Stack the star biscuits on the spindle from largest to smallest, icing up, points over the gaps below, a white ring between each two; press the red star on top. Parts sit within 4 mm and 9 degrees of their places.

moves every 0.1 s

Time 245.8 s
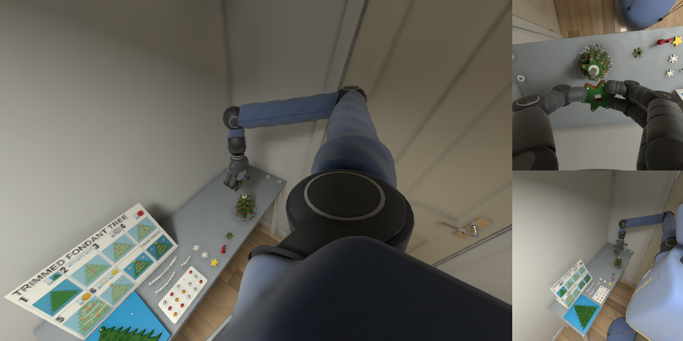C543 R478665401500600500431499428030t500472659i515521659m485528661e583563405 E445543

hold
hold
R501498498
R501498498
hold
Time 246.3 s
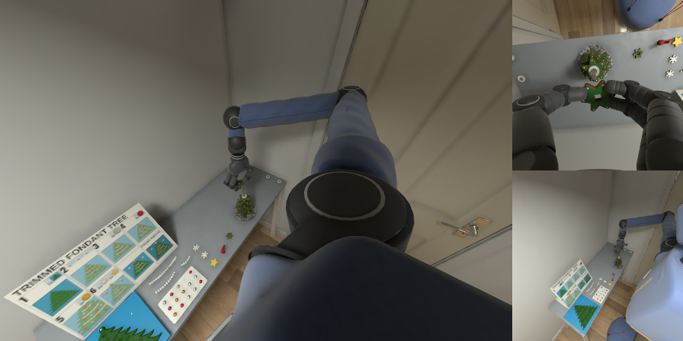C543 R479665400500600500431500428030t500472659i515520659m485528661e584562405 E445543

hold
R507500496499500501500
R513502494498500501500
R515505494498500501500
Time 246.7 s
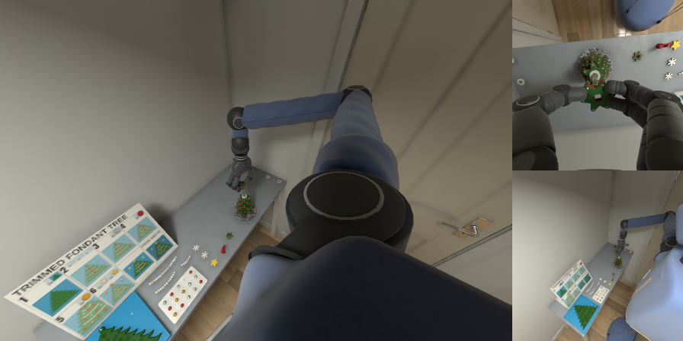C543 R482666399499600498431498428030t500472659i515520659m485528661e587562404 E445543

R512507495498499501500
R507511497
R502515498
R500517499
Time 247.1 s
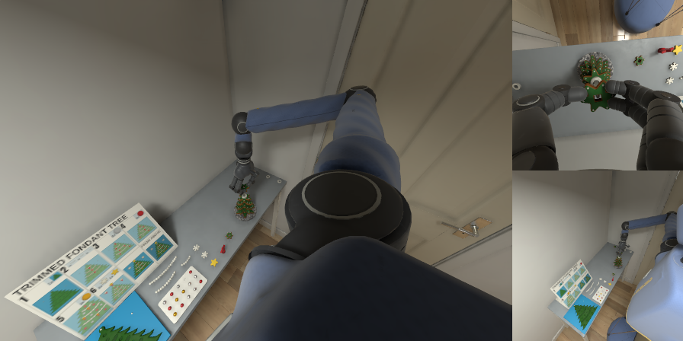C543 R484672399498600496432496427030t500472658i515520659m485528661e590562402 E445543

R500517498
R501517497
R501517498
R501519498
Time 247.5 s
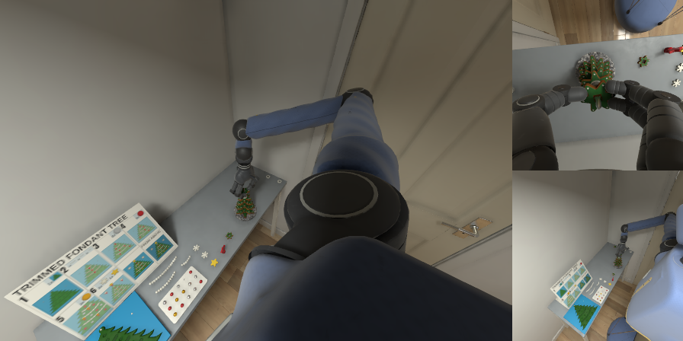C543 R485679399498600496431496427030t500472658i515520659m485528661e589564403 E445543

R501520498
R501516498
R501511498
R501506498
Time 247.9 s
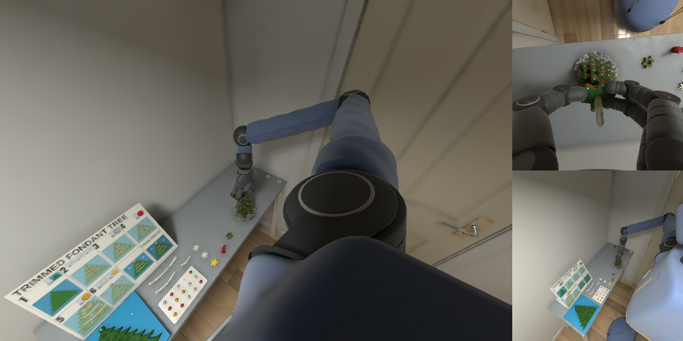C543 R485687399498600496432496427030t500472658i515521659m485528661e587566403 E445543

hold
hold
hold
R501497498t500503499i500499499m500496498
R501494498t500501500i500499500m500499500
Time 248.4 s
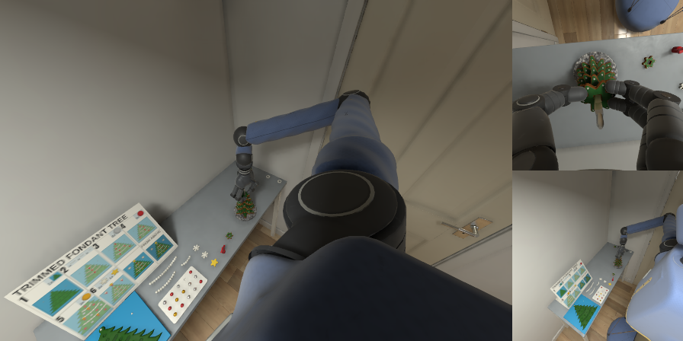C543 R485687399498600496432496427030t500472659i515521659m485528661e587566403 E445543

R501487498t500498500i500502500m500501500
R500481498500501500500t500497500i500503500m500503500
R497481500500503500500t500496499i500505500m500504499
R492484505501506500500t500495500i500509501m500505500e497495502
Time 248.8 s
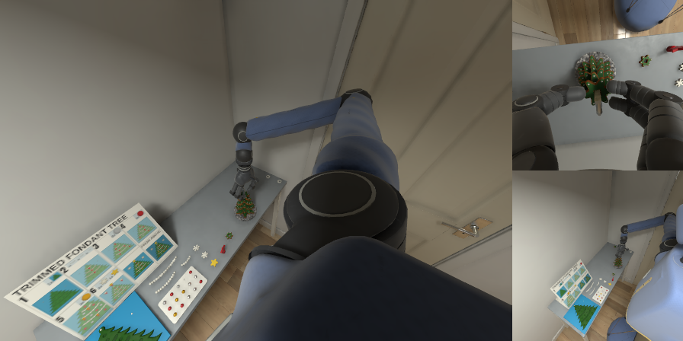C543 R484682399498600496431496428034t500470659i515522659m485530661e588564403 E445543

R482488516501510501500i500509501m500503500
R472491528502515502500t500498500i500507501m500501499
R474497539503520501500
R482500546504523501500
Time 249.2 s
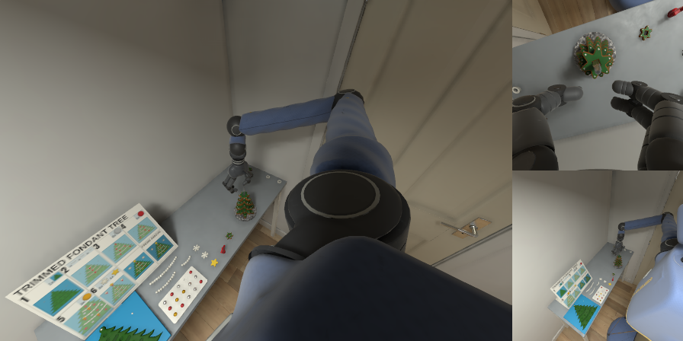C543 R476679408496600499419496441044t500466659i515531659m485533660e581566406 E445543

R502505548505525501500
R521509548506526501500
R536512547506526501500
R543515545505525501500
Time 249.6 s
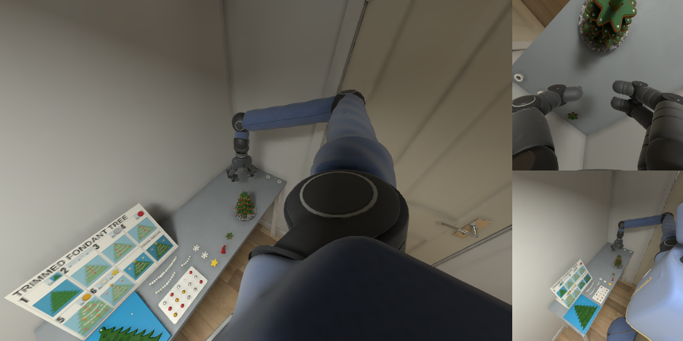C543 R481683431496600507402498479044t500466658i515532660m485533660e585565404 E445543

R546517543505524500500
R546519541505522500500
R545521540505521500500
R546522539505520499500
